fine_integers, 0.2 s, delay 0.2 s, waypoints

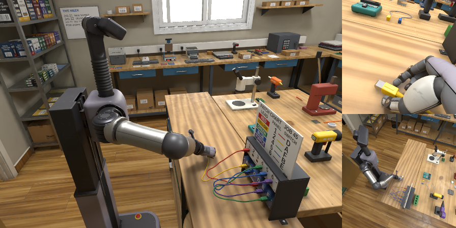R 522 -5 12, 17 55 -82, 96 -29 1, 13, tips 13 22 104, 12 57 105, 6 37 62, -8 34 55. Base. Camera 251 -867 737, 8 88 -47, 99 -11 -4
52182,-516,1194,-21595,-16135,-6906,1251,1327,2175,10443,1250,5656,10520,570,3716,6211,-823,3364,5522,0,0,0

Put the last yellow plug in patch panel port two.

52074,-494,931,-21522,-16137,-6797,565,1252,2604,10435,1254,5171,10519,567,3717,6222,-821,3364,5532,3,-1,1
